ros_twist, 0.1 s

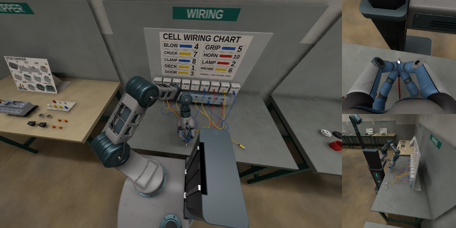R -107 -238 79, -13 52 -84, 78 -48 -41, 6, tips 0 -10 154, 7 0 153, 0 15 156, -15 0 155. Base. Head -83 52. Camera -51 87 739, 7 -62 -78, -99 -12 0

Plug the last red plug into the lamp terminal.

twist: {linear: {x: 0.010, y: -0.077, z: 0.124}, angular: {x: -0.80, y: 0.26, z: -0.92}}
gripper: {position: 0.000}
thumb: {thumb_x: 0.000, thumb_y: 0.000, thumb_z: 0.000}
index: {index_x: 0.000, index_y: 0.000, index_z: 0.000}
middle: {middle_x: 0.000, middle_y: 0.000, middle_z: 0.000}
ring: {ring_x: 0.000, ring_y: 0.000, ring_z: 0.000}
cmd_vel: {linear: {x: 0.000, y: 0.000}, angular: {z: 0.00}}
head: {pan: 0.00, tilt: 0.00}
